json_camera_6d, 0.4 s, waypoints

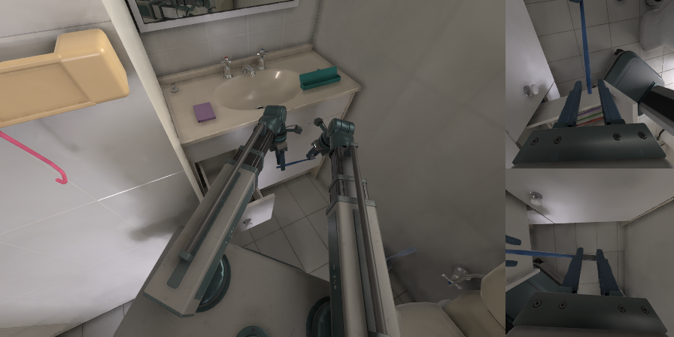R 261 -61 872, -10 27 96, 95 -25 17, 25. L 120 -15 848, 18 71 68, 30 62 -73, 30. Camera 1344, 0 -58 -81
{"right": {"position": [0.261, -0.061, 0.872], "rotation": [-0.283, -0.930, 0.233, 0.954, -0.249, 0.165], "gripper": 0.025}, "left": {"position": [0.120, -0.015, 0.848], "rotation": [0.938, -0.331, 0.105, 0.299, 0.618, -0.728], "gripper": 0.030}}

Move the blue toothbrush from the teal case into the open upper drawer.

{"right": {"position": [0.261, -0.062, 0.872], "rotation": [-0.283, -0.930, 0.234, 0.954, -0.248, 0.166], "gripper": 0.000}, "left": {"position": [0.148, -0.023, 0.853], "rotation": [0.938, -0.332, 0.102, 0.299, 0.620, -0.725], "gripper": 0.030}}
